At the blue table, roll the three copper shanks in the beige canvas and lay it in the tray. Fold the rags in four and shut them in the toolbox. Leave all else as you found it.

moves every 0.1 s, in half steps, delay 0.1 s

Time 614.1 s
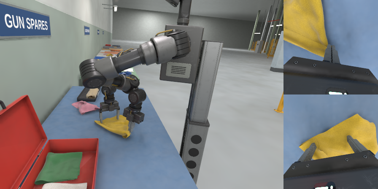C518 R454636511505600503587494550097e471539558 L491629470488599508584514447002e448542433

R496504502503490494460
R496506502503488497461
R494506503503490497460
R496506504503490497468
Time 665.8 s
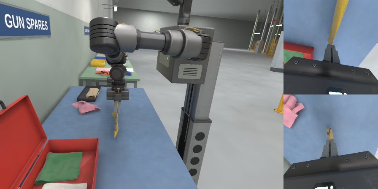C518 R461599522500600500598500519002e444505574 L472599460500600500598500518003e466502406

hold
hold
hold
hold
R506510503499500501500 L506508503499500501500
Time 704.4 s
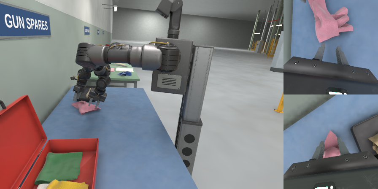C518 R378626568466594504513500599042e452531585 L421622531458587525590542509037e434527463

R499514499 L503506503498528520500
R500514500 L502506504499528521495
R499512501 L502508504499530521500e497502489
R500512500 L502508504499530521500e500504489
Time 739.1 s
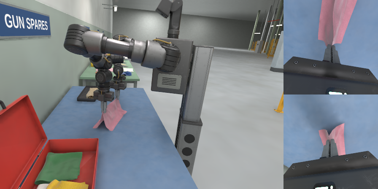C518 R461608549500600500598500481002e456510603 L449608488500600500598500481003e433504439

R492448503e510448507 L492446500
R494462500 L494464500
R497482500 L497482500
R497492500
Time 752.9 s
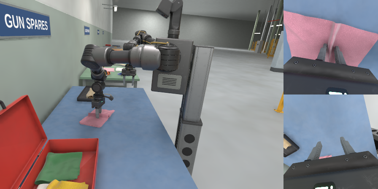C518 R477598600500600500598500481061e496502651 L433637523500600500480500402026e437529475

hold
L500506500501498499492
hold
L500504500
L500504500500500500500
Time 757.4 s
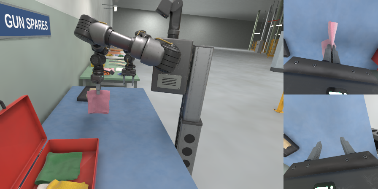C518 R476598600500600500598500481061e496502651 L434593517500600500500500400003e436497461

hold
hold
hold
hold
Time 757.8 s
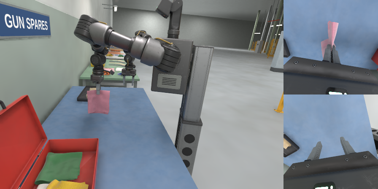C518 R477598600500600500598500481061e496502651 L434593517500600500500500400003e436497461

hold
hold
hold
hold
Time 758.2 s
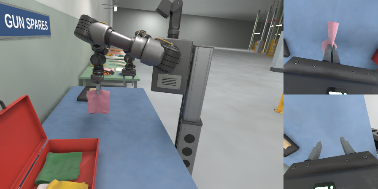C518 R476598600500600500598500481061e496502651 L434593517500600500500500400003e436497461

hold
B499500503
B495500513
B488500531
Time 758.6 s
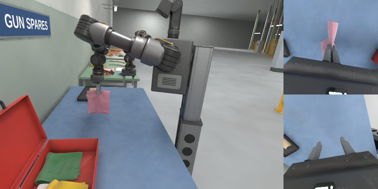C518 R476598599500600500599500483061e495502650 L435593515500600500501500400003e437497460

R500498497 L501498496 B481499549
B475499565
L503498491501498501500 B472498572
R501498496 B472498574
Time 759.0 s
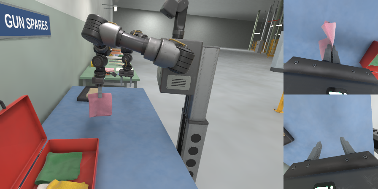C518 R471597582500600500600500500061e482502638 L446593492499600500519501402003e455497442

B474498569
R499500501 L500500503 B478498558
B483499543
R500500503 L500500503 B490499525
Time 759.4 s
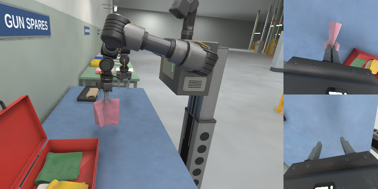C518 R469597568500600500599500515061e470502623 L458593476499600501534501406003e477497425

L497500503
R499502504 L496500504
R499502504
hold
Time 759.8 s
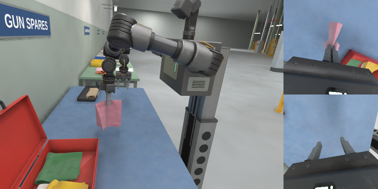C518 R469598568500600500599500516061e469502622 L457593476500600500535500406003e479497424

hold
hold
hold
hold
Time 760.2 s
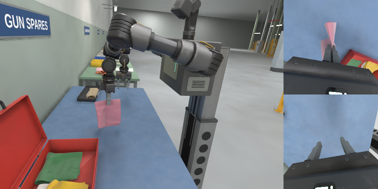C518 R469597568500600500599500516061e470502623 L458593475499600500535501406003e479497424

B500500500
hold
hold
hold
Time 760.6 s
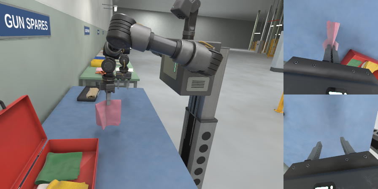C518 R469597568500600500599500516061e470502623 L458593476499600500534501406003e479497424

hold
hold
hold
L504498487500492500500
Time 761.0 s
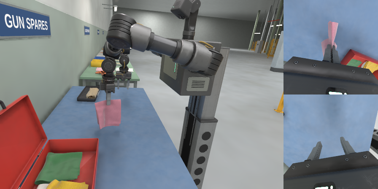C518 R469598568500600500599500516061e470502623 L458593476499600500535500406003e479497424

L506496473500484500500
L509496456500476500500
L512494447500470500500
L511494442500466500500
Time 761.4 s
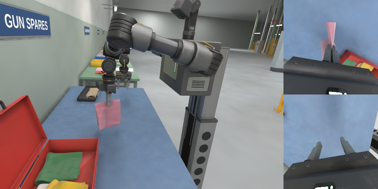C518 R469598568500600500599500516061e470502623 L459592469499600500547501412003e480497417

L511494442500466500500
L511496442499466499500
L514496442499466499500
L514496442501466499500
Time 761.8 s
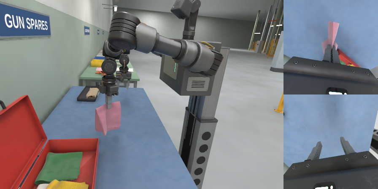C518 R469597568500600500599500516061e470502623 L462591457500600500566500425003e483498406

L511496442500464500500
L511498442500464500500e524496449
L511498442499466499500
L514498442500466500500
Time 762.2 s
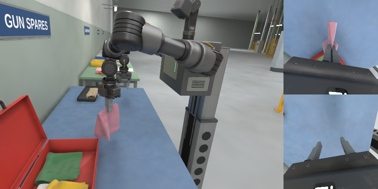C518 R469597568500600500599500516061e470502623 L464591446500600500582500443003e488497396

L514500442500466500500
L513500440500466500500
L511500442500466500500
L511500442500466500500
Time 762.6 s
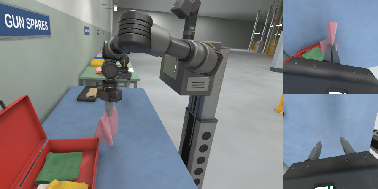C518 R469597568500600500599500516061e470502623 L466591433499600500594501466003e494498386

L513500443500466500500
L511500442499466499500
L511500442499464499500e536500457
L511502442500464500500e536498462
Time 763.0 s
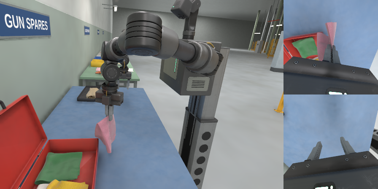C518 R469598568500600500599500516061e470502623 L468591423500600500599500486003e500499377

L513502443500466500500
L513500443500466500500
L513502443500466500500
L509502453500472500500
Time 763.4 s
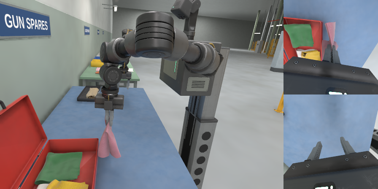C518 R469597568500600500599500516061e470502623 L471591412500600500600500509003e508500369

L508502466500480500500
hold
L501500496
L500500500
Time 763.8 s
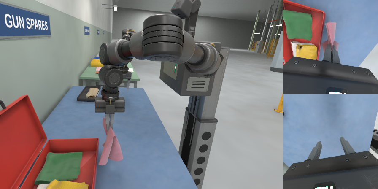C518 R469597568500600500599500516061e470502623 L472592408500600500598500518003e511501367

hold
hold
hold
hold
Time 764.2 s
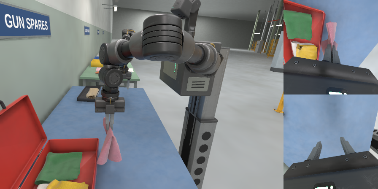C518 R469597568500600500599500516061e470502623 L472592407500600500598500518003e511501367

hold
hold
hold
hold
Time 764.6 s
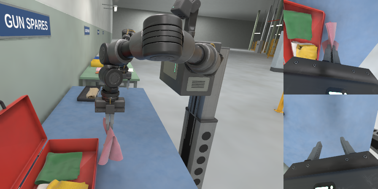C518 R469597568500600500599500516061e470502623 L472592407500600500598500518003e511501367

hold
hold
hold
hold
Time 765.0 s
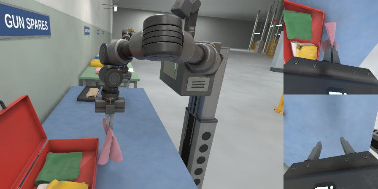C518 R469597568500600500599500516061e470502623 L472592407500600500598500518003e511501367

hold
hold
hold
hold
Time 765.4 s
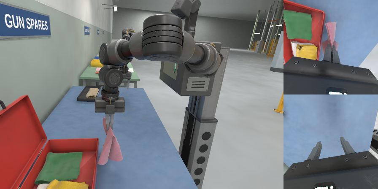C518 R469597568500600500599500516061e470502623 L472592407500600500598500518003e511501367

hold
L497510500499500507500
L492520500497498514500
L483530498496498518500
L473532496496498518500
L462532494497500514500
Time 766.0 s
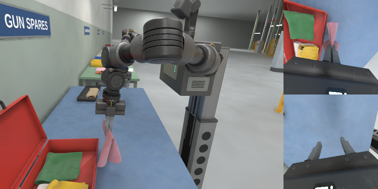C518 R469597568500600500599500516061e470502623 L469597407490599498598510518003e511505365

L449530493499500513500
L443530490499500510500
L442530489499500510500e482516513
L445530489499500510500e481516515
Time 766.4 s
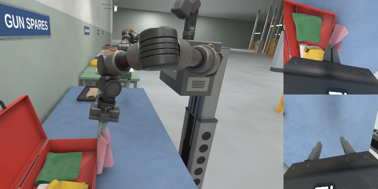C518 R469598568500600500599500516061e470502623 L458603405483599497597517518003e508509367

L446530490497500509500
L449530490499500507500
L450534491499500507500
L450534491
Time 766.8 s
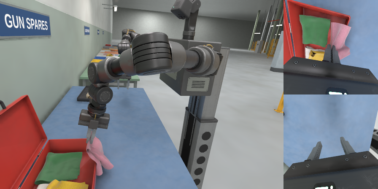C518 R469597568500600500599500516061e470502623 L448609403479598496596522518003e504514370

L453534491499500507500
L453536491
L456538491499500504500
L456540494499500504500
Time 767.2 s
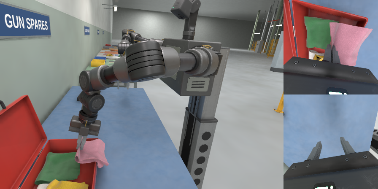C518 R469597568500600500599500516061e470502623 L439616402476597496595524517003e500519374

L457540492
L457540492499500504500
L457540492
L457540492500500503500
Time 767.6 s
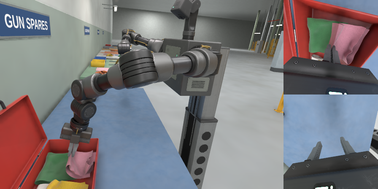C518 R469597568500600500599500516061e470502623 L432623400474597495595526517003e495526379

L460540492
L472536495
L482526496
L493514499
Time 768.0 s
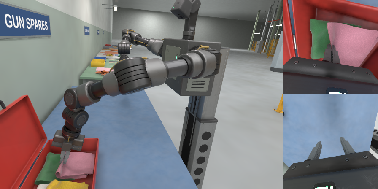C518 R469598568500600500599500516061e470502623 L425631399474596495595527517003e492532385

L497504500
hold
hold
hold
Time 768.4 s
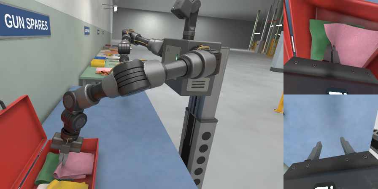C518 R469597568500600500599500516061e470502623 L424632399473596495595527517003e492532385

L496498499500500500510
L490494499500500500533
L483486498
L479478496499500501536e492484511
L484458496e494470503
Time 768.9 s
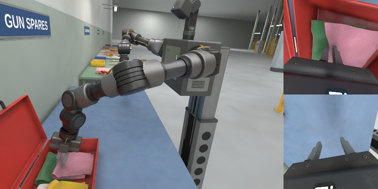C518 R469597568500600500599500516061e470502623 L421630399473596495595527517035e491531387

L494444497499500501508e503460491
L508438497e512454476
Re500500497 L520442491500500503500e522456466
L535448484500500503500
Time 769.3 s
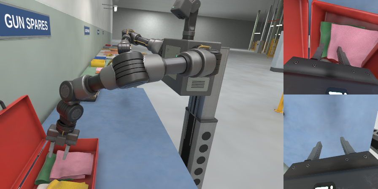C518 R469598568500600500599500516061e470503623 L421620398472596495594528517043e492523383

L542448476500500503500
L546458472500500503500
L540454469500500506500
L533454465500500506500
